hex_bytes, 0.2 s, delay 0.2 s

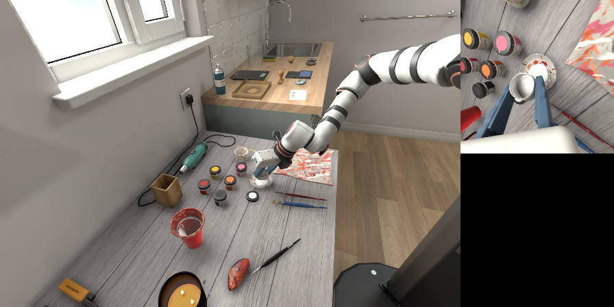R 90 539 585, -41 89 21, 84 28 46, 42. Camera 1345, -5 60 80, 100 9 0

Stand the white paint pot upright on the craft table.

7FC8097FC8108117C59E4
